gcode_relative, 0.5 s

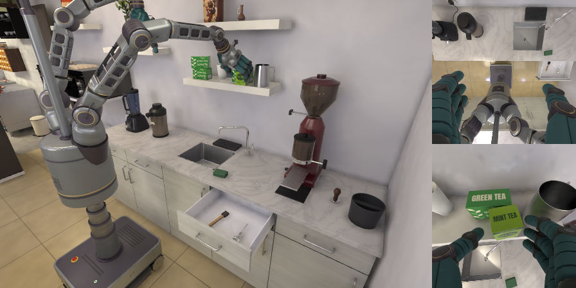R 884 -619 1562, 70 -4 -71, -7 -100 -1, 106, tips 0 -69 232, 37 66 234, 0 66 234, -37 66 234. L 548 -74 1729, 0 0 -100, 0 -100 0, 202, tips 0 120 232, 37 -117 234, 0 -117 234, -37 -117 234. Camera -508 -1427 1816, 73 53 -44, 58 -81 -2

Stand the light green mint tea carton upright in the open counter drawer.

T1 G91 G1 X8.7 Y1.0 Z-1.3 A0.0 B0.0 C0.0 S107.0
T2 G91 G1 X-0.3 Y0.5 Z0.2
